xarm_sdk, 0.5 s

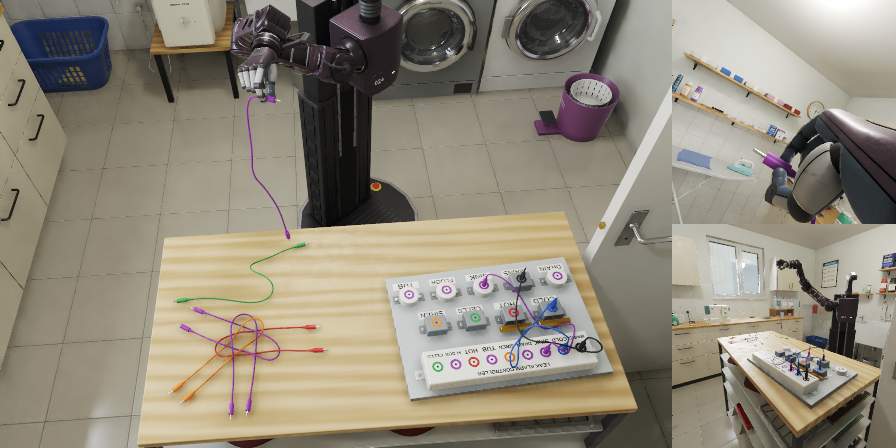R 349 -603 609, 58 -46 -67, 27 -66 70, 2, tips 16 29 90, 15 48 91, 6 38 53, -9 36 47, -19 36 43. Base. Camera 1147 -1126 1427, -46 40 -79, 68 73 -3
arm.set_servo_cartesian([349.5, -603.2, 609.2, 133.6, -15.3, 37.4])
arm.set_gripper_position(17)
arm.move_thumb(15.6, 28.6, 90.1)
arm.move_index(15.4, 47.6, 91.5)
arm.move_middle(5.6, 37.9, 52.6)
arm.move_ring(-9.0, 36.1, 46.9)
arm.move_little(-18.7, 35.7, 42.9)
base.move(0.0, 0.0, 0.0)

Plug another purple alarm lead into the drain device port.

arm.set_servo_cartesian([348.4, -603.1, 609.6, 133.6, -15.3, 37.4])
arm.set_gripper_position(0)
arm.move_thumb(16.4, 36.5, 86.2)
arm.move_index(16.4, 41.4, 88.3)
arm.move_middle(5.6, 38.0, 52.6)
arm.move_ring(-8.6, 35.9, 47.0)
arm.move_little(-18.4, 35.6, 43.1)
base.move(25.7, 31.7, 0.0)
